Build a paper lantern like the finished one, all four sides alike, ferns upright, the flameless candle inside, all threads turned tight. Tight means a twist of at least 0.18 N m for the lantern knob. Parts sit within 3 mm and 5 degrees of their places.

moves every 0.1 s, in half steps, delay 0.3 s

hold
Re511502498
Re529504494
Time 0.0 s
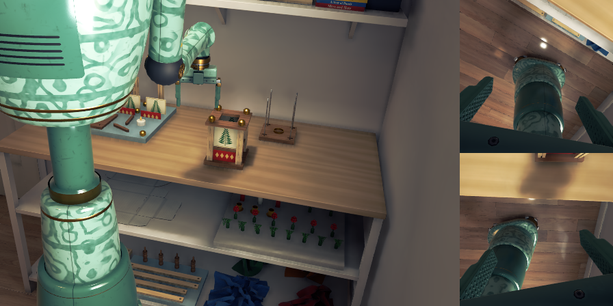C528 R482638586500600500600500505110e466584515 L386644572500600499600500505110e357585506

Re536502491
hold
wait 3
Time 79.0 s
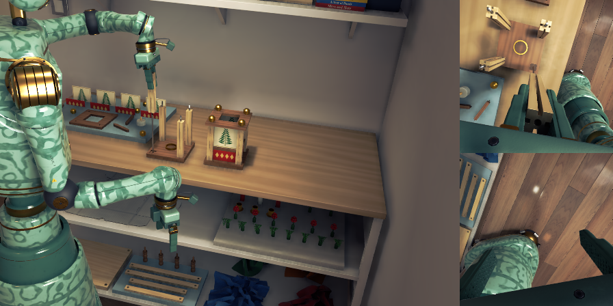C528 R464730531500600500547500412110e395678511 L439643633513599497480500402021e376599680

hold
hold
hold
L498520499
L500542500
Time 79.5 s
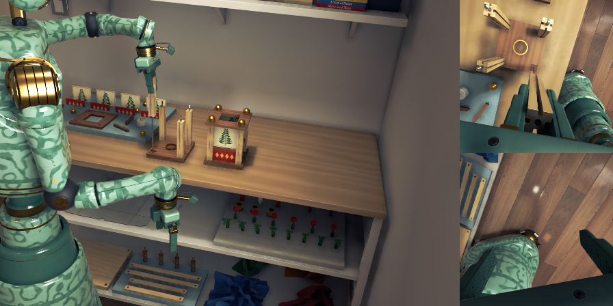C528 R464730531500600500547500412110e394678511 L439646633513599497480500402021e376600680

L502564501
L500580500
L500588500
L500586500
L500582500
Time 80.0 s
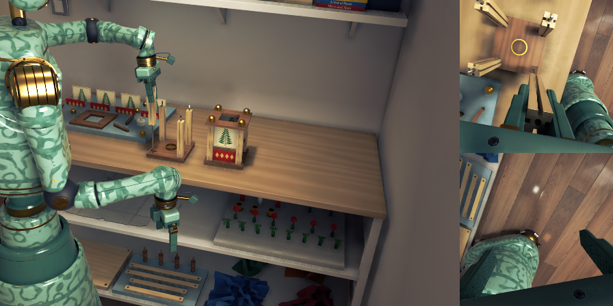C528 R464730531500600500547500412110e394678511 L439660633513599497480500402021e376609680

L503576500
L503560500
L502540501
L502524501
L502516501
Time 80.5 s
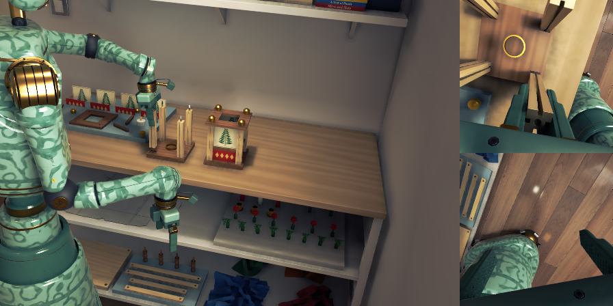C528 R464730531500600500547500412110e394678511 L439681633513599497480500402021e374622678

hold
hold
L502502501502500501528
hold
L500500500
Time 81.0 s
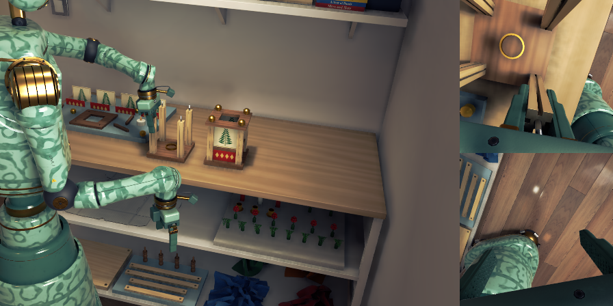C528 R464730531500600500547500412110e394678511 L439685633513599497480500402021e374624677

hold
L497494500
L500476500
L500456500
L498434499
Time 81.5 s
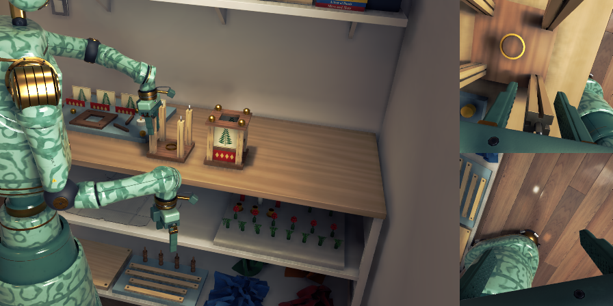C528 R464730531500600500547500412110e395678511 L439686633513599498480500402050e374624677

L497420500
L494418508499500502500e499456512
L490432520499500504500
L483462540501502506500
L476494560
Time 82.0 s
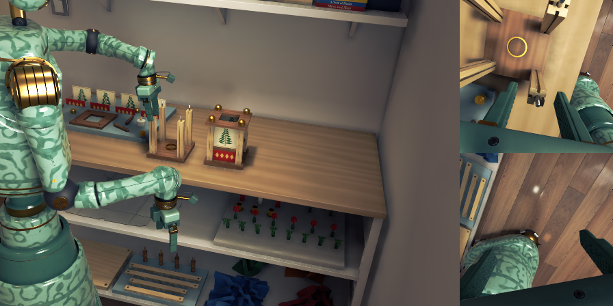C528 R464730531500600500547500412110e395678511 L439667634513599498480500402050e375614680

L470524575501500506500
L467542587
L466550591502500504500
L463550592501500506500
L463550592503500507500
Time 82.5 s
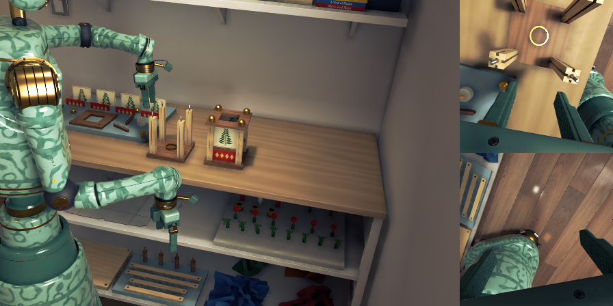C528 R464730531500600500547500412110e395678511 L433666649509600498479500402050e367612684

L466550591
L466548591502500504500
L464548590502500504500
L467546583502500504500
L471544570502500504500
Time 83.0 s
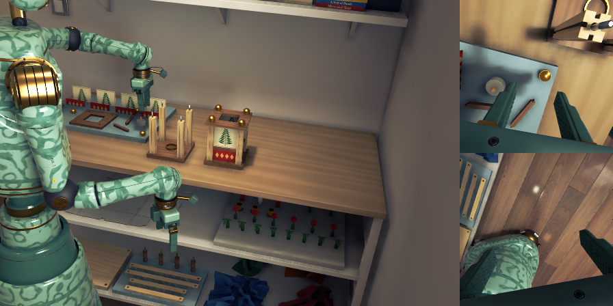C528 R464730531500600500547500412110e395678511 L422682677503600499479499402050e349618689

L483540544
L492534521502500501500
L498518506
L500504500
hold
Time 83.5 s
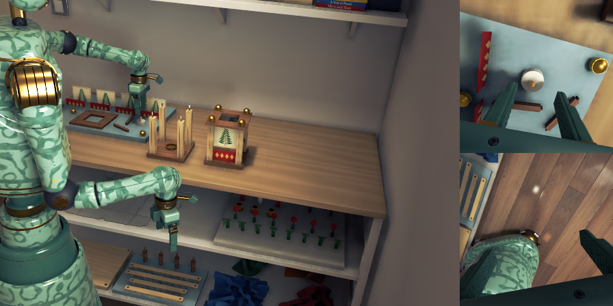C528 R464730531500600500547500412110e395678511 L416694693500600499479499402050e345622689

hold
L498512503502500501508
L496526505
L499534502
L500536500
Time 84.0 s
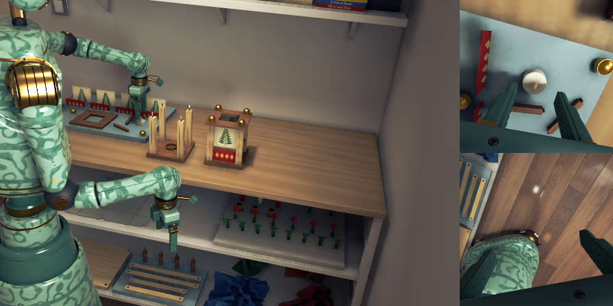C528 R464730531500600500547500412110e395678511 L416695693500600500479500402058e346623689

L498532499
L500522500
L500510500500498500500
hold
hold
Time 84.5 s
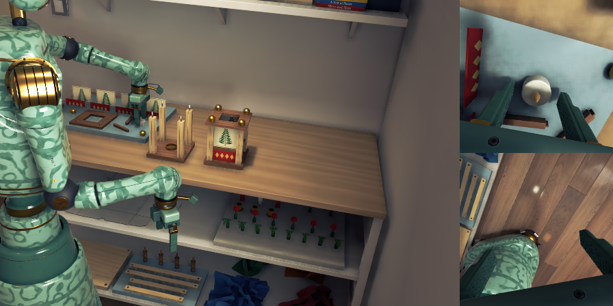C528 R464730531500600500547500412110e395678511 L415704694500600500479500402058e347627687

L498498499500500500495
hold
L500498500500500500495
hold
L501500498500500500495
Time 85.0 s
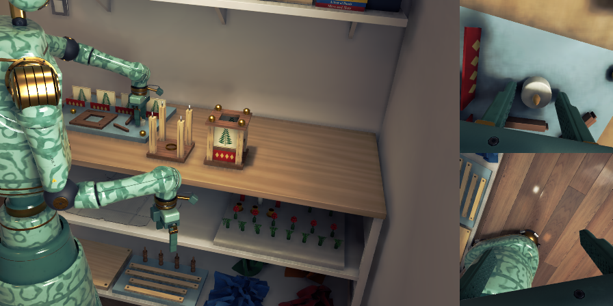C528 R464730531500600500547500412110e395678511 L415705694499600500480500402053e347627687

hold
L498500499500500500495
hold
L500498500500500500495
L500498500
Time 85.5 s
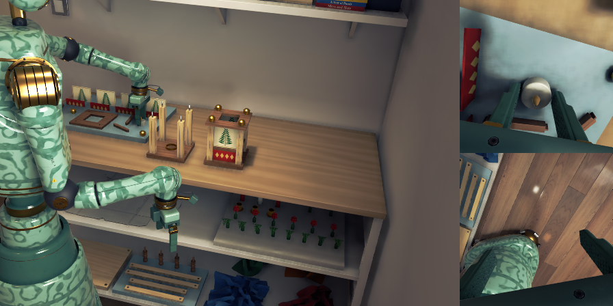C528 R464730531500600500547500412110e395678511 L415705693499600500480500402037e347627687

L500496500
L500480500500500500495
L503460500
L513446499
L527438500
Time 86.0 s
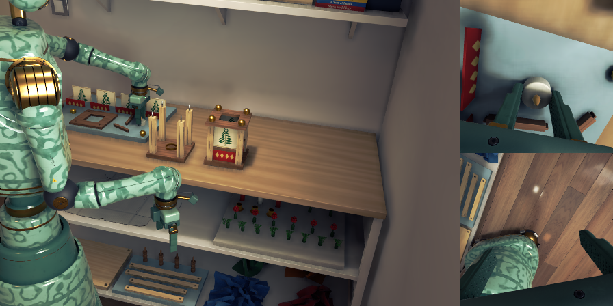C528 R464730531499600500547500412110e395678511 L415703694499600500480500402036e347626687

L553452499500500500504
L574472497
L589484493
L595490485
L594492469
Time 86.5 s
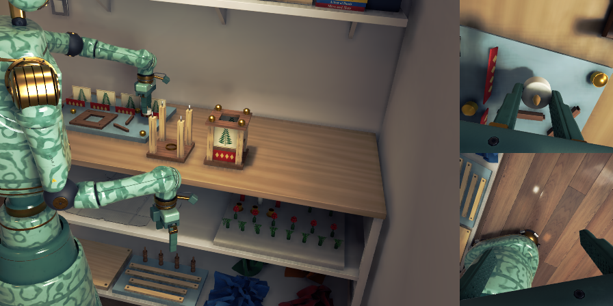C528 R464730531500600500547500412110e394678511 L427690693499600500480500402035e356622686

L589492453
L574492435
L558492421
L536492410
L519494403
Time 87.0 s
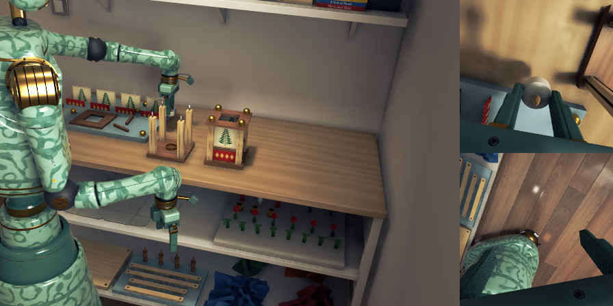C528 R464730531500600500547500412110e394678511 L449688685499600500480500402035e377622676

L503496401498500499500e506498495
L491498400
L486508411
L485524425
L490544446
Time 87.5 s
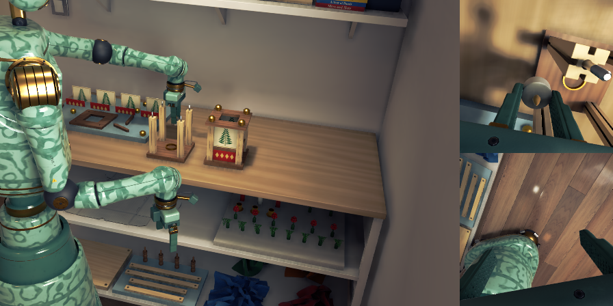C528 R464730531499600500547500412110e395678511 L456687657500600501480501402035e385622669

L495558466
L497552483
L498536496
L498518499
hold
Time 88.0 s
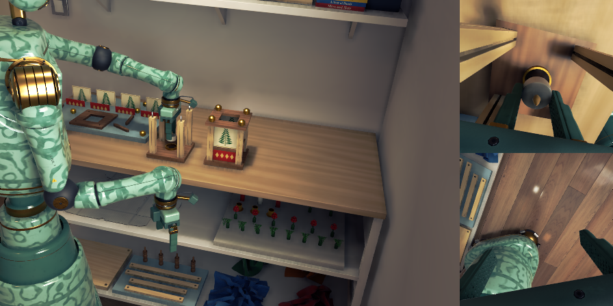C528 R464730531500600500547500412110e395678511 L454697644500600500480500402035e386628665

L500500500
hold
hold
L499504502
L500512503499498502500
L502512501
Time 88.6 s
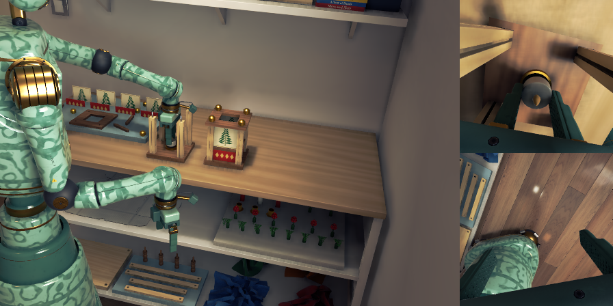C528 R464730531500600500547500412110e394678511 L454701644500600500480500402035e386630664

L502510501
L500510500
L498510499
hold
hold
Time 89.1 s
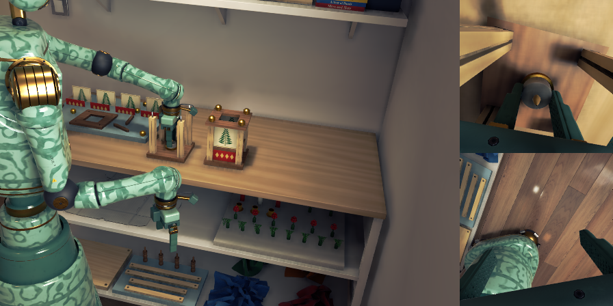C528 R464730531500600500547500412110e394678511 L454704644499600500481499402035e387632662

L500500500500500500522
hold
hold
hold
L498496499
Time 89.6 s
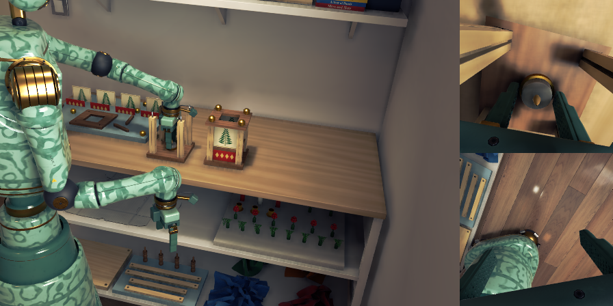C528 R464730531499600500547500412110e394678511 L454705644499600500481500402057e387632662

L498478499
L500456500
L499436502
L497422500
L498412499
L497410500
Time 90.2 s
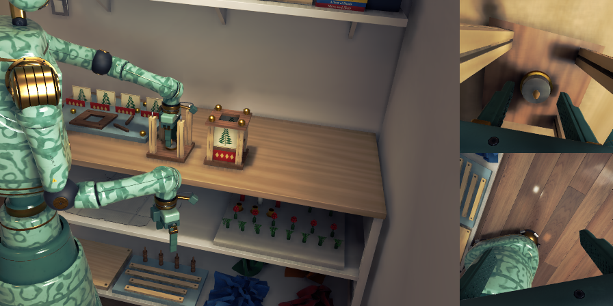C528 R464730531499600500547500412110e395678511 L454699644499600500481500402057e386628665

L496406502
L494402505
L486410512
L476424520502502501500
L465454531
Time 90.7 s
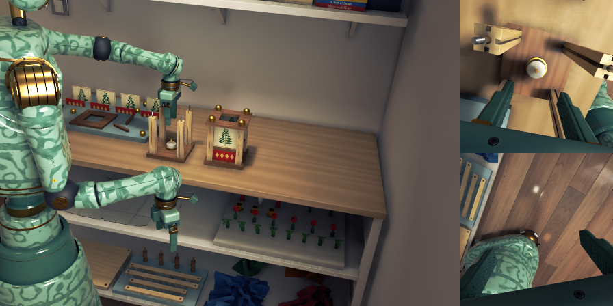C528 R464730531499600500547500412110e395678511 L454674644500600500481500402057e386614671

L455486541
L440506555
L429516564
L423522568500502500500
L421524571
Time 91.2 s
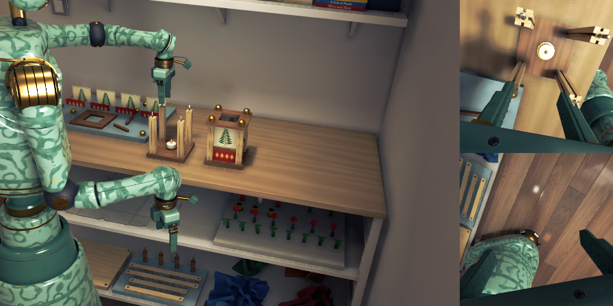C528 R464730531499600500547500412110e395678511 L446661651500600501480501402057e379608678

L423526572
L424528571
L423528568500502500500
L423530568
L424532571
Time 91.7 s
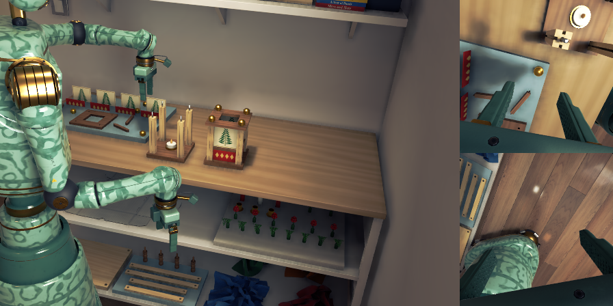C528 R464730531499600500547500412110e395678511 L425667670500600500479500402057e355611689

L425530569
L425530569
L425532569500502500500
L424532571
L425532569
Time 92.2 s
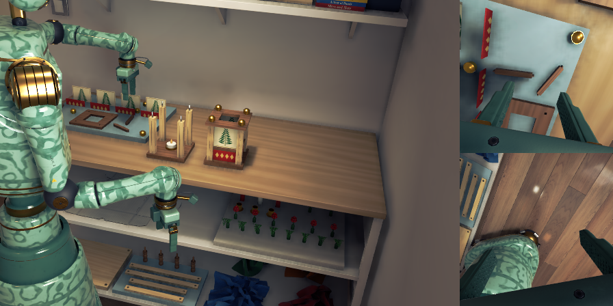C528 R464730531499600500547500412110e395678511 L404675689500600500478500402057e332612692

L423532568
L425530569
L425530569500502500500
L426532568
L433530562
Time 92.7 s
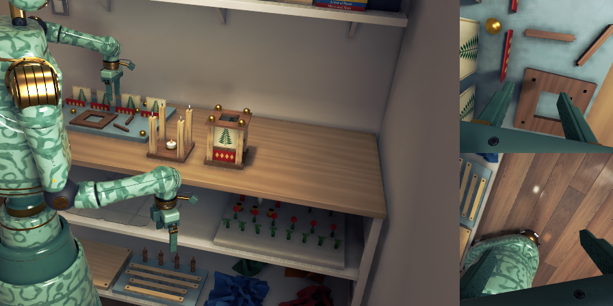C528 R464730531500600500547500412110e395678511 L380685711500600500477500403057e313609690

L444528550
L465530531
L484528515
L494518505
hold
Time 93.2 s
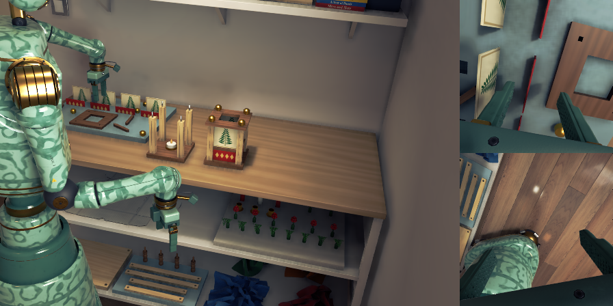C528 R464730531500600500547500412110e395678511 L362694727500600499477499403057e309609689

hold
hold
L501508498502500501472
L503518500
L503524500
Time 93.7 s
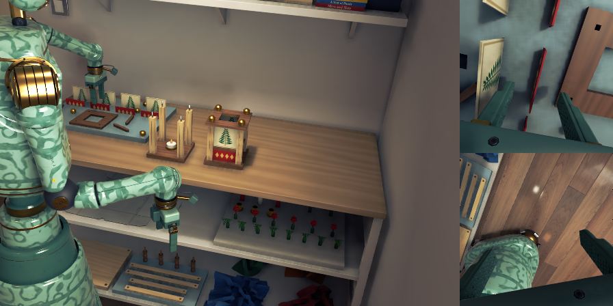C528 R464730531500600500547500412110e394678511 L361697728500600499477500403057e310609689

L501524498500502500500
L500514500
hold
hold
L498498499500500500470
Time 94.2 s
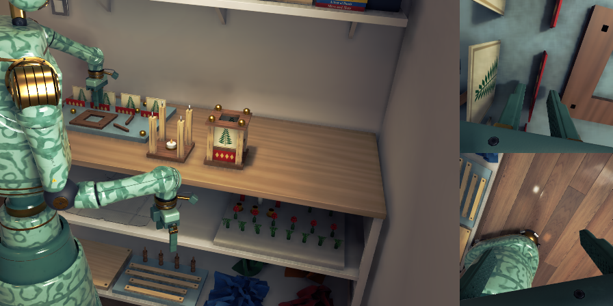C528 R464730531500600500547500412110e394678511 L362702728500600500476500403029e312612689

hold
hold
hold
L500496500
L500480500
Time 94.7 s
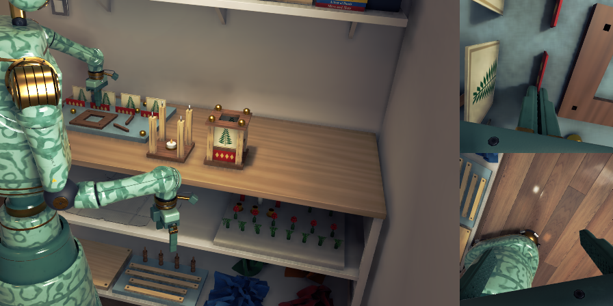C528 R464730531500600500547500412110e394678511 L362702728500600500476500403001e312612689

L501458498
L502440497
L504432491
L518428476500498500500
L536428457
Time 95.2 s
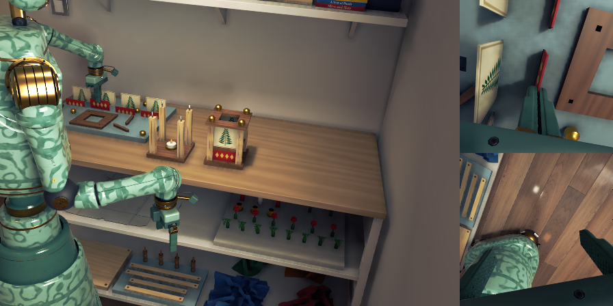C528 R464730531500600500547500412110e394678511 L362694728500600500476500403001e309609689

L554444440498500499500
L564462425500500497500
L569472422
L570474420498498499500
L570474420497498498500e543508512
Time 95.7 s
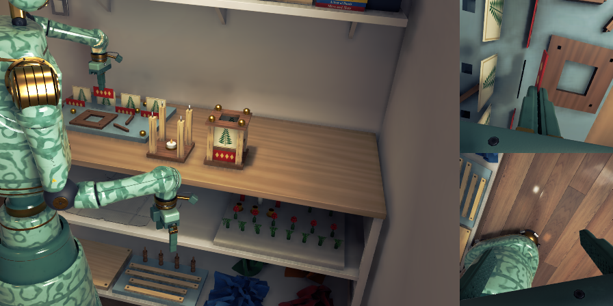C528 R464730531500600500547500412110e394678511 L371679717501600500476501403001e307605688

L570476417e549510511
L570474420e555514510
L569476419500500497500
L569474422
L569474422498498499500
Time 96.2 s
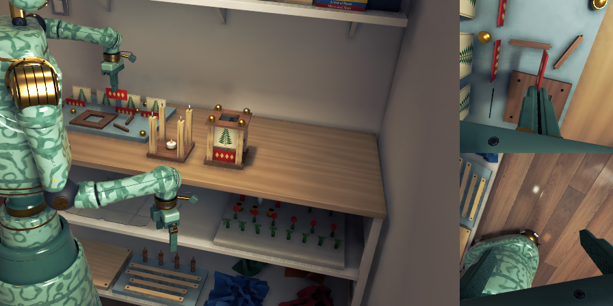C528 R464730531500600500547500412110e394678511 L393671693502600500477500403001e320609691

L570474420498498499500
L569474419
L569474419500500497500
L569474419498500496500
L569474422
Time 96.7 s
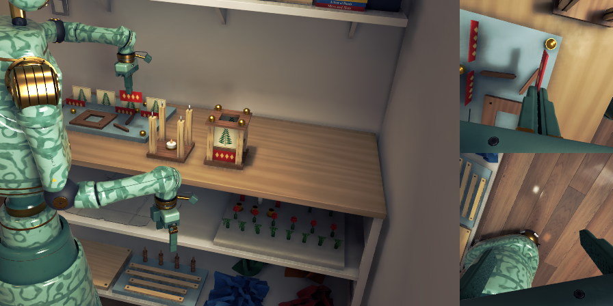C528 R464730531500600500547500412110e394678511 L413664671504600500478501402001e342611692

L569474422500498497500
L569474419
L569474419
L566476422500500497500
L563480427498498496500
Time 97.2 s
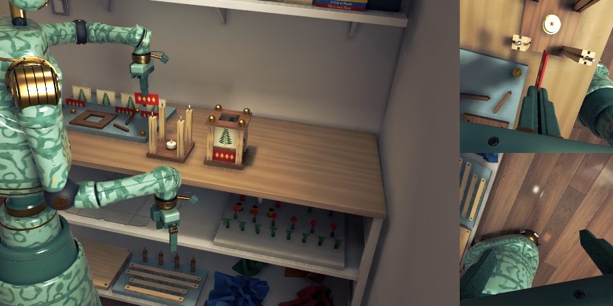C528 R464730531500600500547500412110e394678511 L433657649506600500479501402001e367608685

L552498442
L539516457
L522528476
L509532491500500497500
L501522498
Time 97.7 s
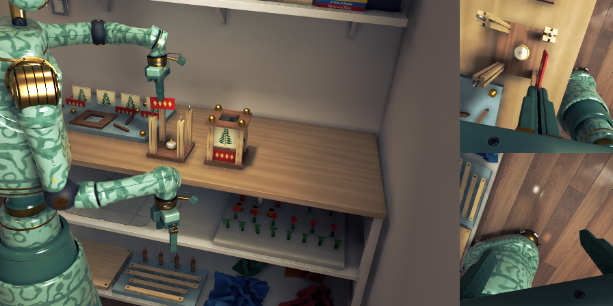C528 R464730531500600500547500412110e394678511 L448655631507600499480501402001e385606673

hold
hold
hold
L503504502
L505510504
L503510502
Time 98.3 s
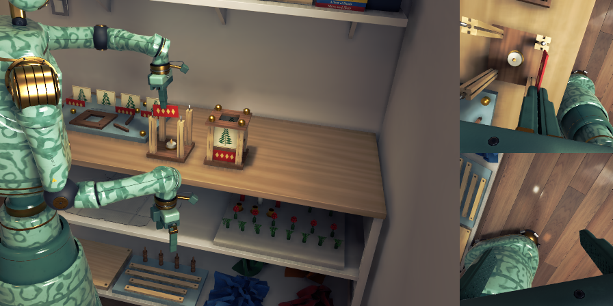C528 R464730531500600500547500412110e394678511 L450660630508600499480501402001e386609672

L499508502
L496508502
L496508502
L497510500
L498510499
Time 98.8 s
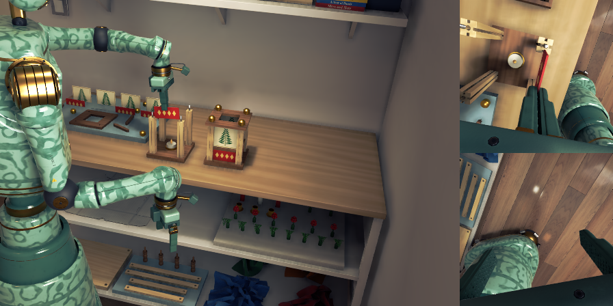C528 R464730531499600500547500412110e394678511 L450662631508600499480501402001e386611671

L500506500
hold
hold
hold
L501504498501500506500
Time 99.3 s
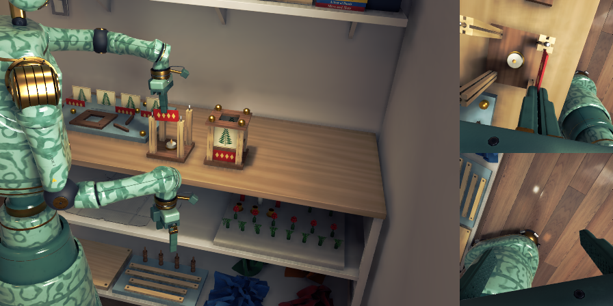C528 R464730531500600500547500412110e394678511 L450665631508600499480501402001e386613671

L501510498500500510500
L502520497500500510500
L501532498501500508500
L500552500
L501568498e497548488
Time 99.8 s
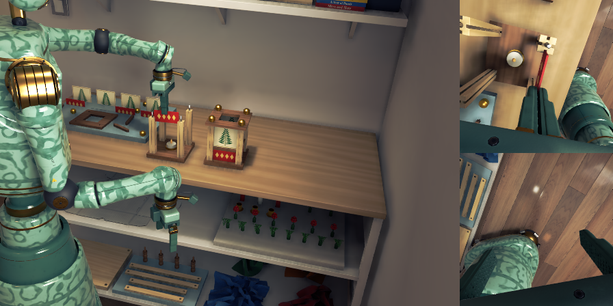C528 R464730531500600500547500412110e394678511 L451666631503600499480500402001e387613670

L500574500e495554486
L500576500
L500574500
L500566500
L500548500
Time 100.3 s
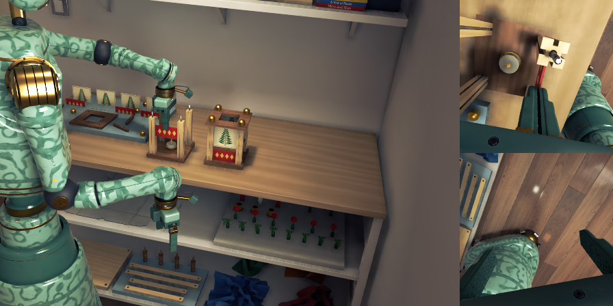C528 R464730531500600500547500412110e394678511 L451686631500600500480500402001e388625665

L500534500500498500500
L500522500
L500514497
hold
hold
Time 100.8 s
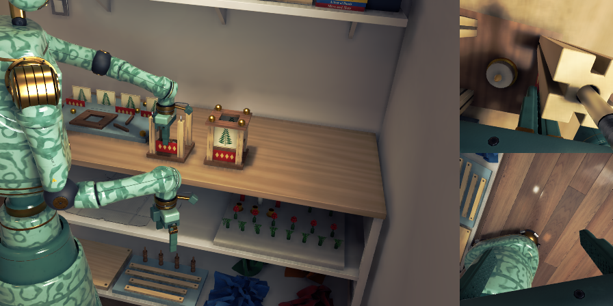C528 R464730531500600500547500412110e394678511 L451698631499600500481500402001e387631662

hold
L500500500500500500529
hold
L500500500
hold
L500488500
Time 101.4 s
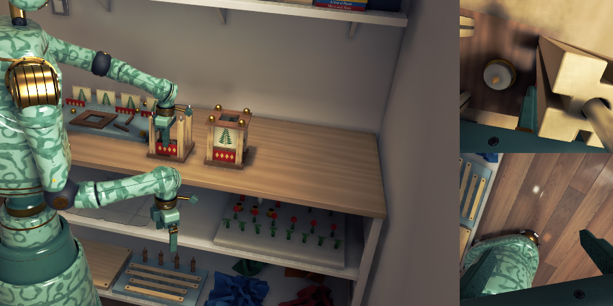C528 R464730531500600500547500412110e394678511 L451699631500600500481500402015e387632662

L498468499
L497444500
L497424500
L500412500
L498408499
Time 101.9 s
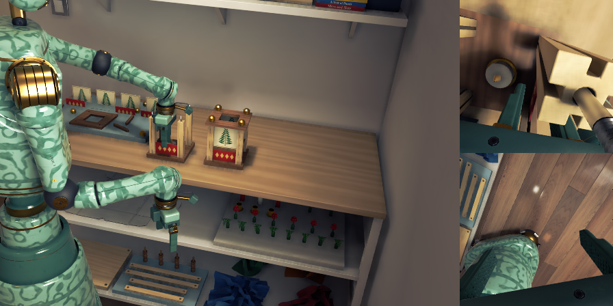C528 R464730531499600500547500412110e394678511 L451694631500600500481500402030e387629664

L494406501
L491408506
L481426516
L463454530
L445484549500502500500
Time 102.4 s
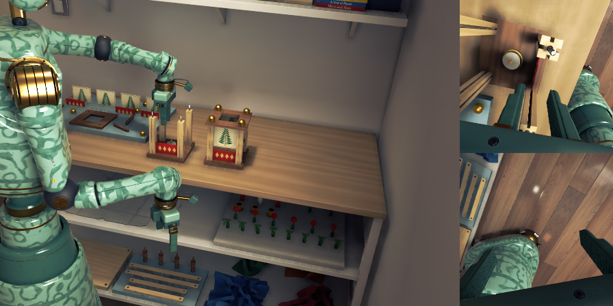C528 R464730531499600500547500412110e394678511 L450670631500600500481500402030e388614669

L431508564
L422520570
L419524570
L419524570
L420524573
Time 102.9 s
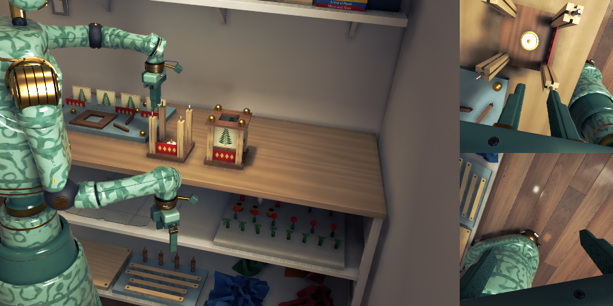C528 R464730531499600500547500412110e394678511 L439662641501600500480500402030e377610679

L420524573500502500500
L419524570
L419522570
L421522571
L421524571
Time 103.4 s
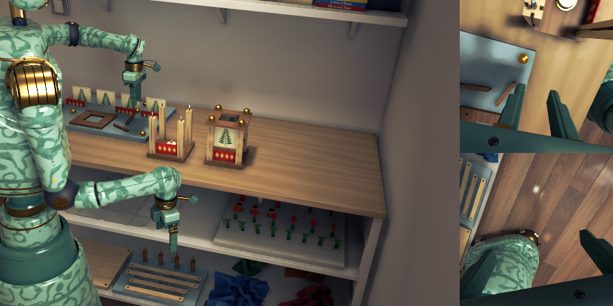C528 R464730531499600500547500412110e394678511 L414670663501600500479500402030e344613691

L419524570502502501500
L418522572
L421522571
L421522571
L419522570
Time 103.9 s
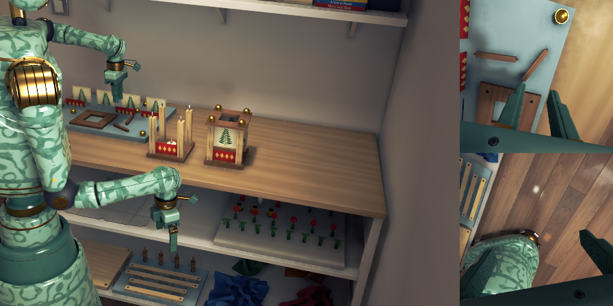C528 R464730531499600500547500412110e394678511 L392676682501600500478500402030e318609691

L421522571500502500500
L421522571
L421522571
L419522570
L421522568
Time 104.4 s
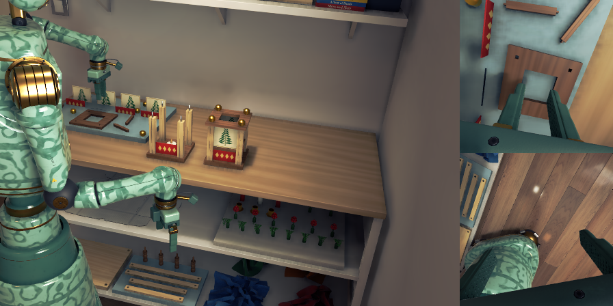C528 R464730531500600500547500412110e394678511 L369683702501600500478500403030e302602686

L421522571502502501500
L421522571
L422522570
L431520561
L448516548501502498500
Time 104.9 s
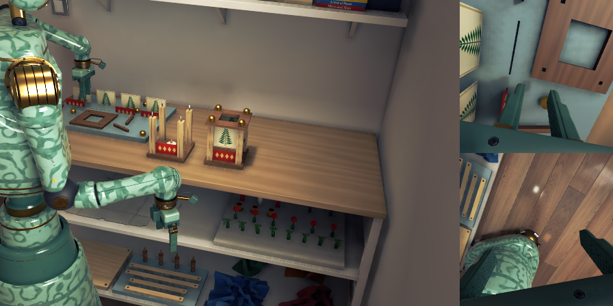C528 R464730531500600500547500412110e394678511 L347689722500600500477500403030e296598684

L465520531
L482526514
L495522504
L499508502
hold
